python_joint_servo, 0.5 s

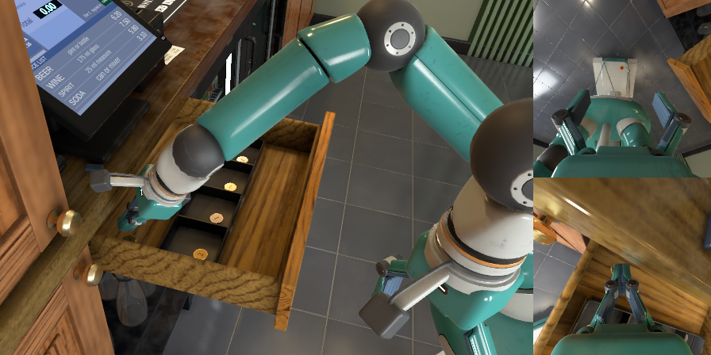R joints 24 35 88 -66 31 34, 587 -520 55, 37 -42 -83, -24 -91 35, 0. L joints -43 38 73 -14 83 47, 433 -73 244, 0 0 -100, 0 -100 0, 96. Torso joints 485. Camera 715 33 650, -44 -61 -66, -85 52 9
right.servo_j([0.412, 0.614, 1.528, -1.160, 0.545, 0.588])
right.gripper.move(0.000)
left.servo_j([-0.756, 0.657, 1.283, -0.253, 1.450, 0.817])
left.gripper.move(0.096)
torso.move(0.485)

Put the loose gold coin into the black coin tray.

right.servo_j([0.424, 0.628, 1.487, -0.988, 0.558, 0.781])
right.gripper.move(0.037)
